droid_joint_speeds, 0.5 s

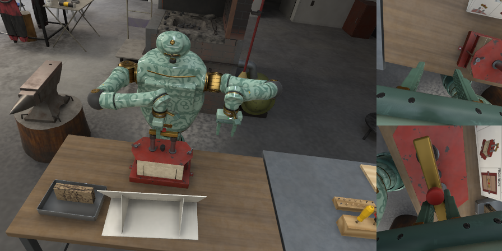R joints 101 17 -78 108 139 -126 47, 405 -20 269, 1 0 -100, 100 0 1, 20. L joints 131 64 -102 120 151 -121 98, 404 295 326, 0 1 -100, 1 -100 -1, 58. Torso joints 288. Base. Camera 1342 89 1108, -78 2 -63, -6 99 10

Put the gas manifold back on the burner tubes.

[-0.02, 0.00, -0.01, 0.01, -0.03, 0.01, 0.00, 0.91, 0.00, 0.00, 0.00, 0.00, 0.00, 0.00, 0.00, 0.47, 0.000, 0.000, 0.000, 0.000]
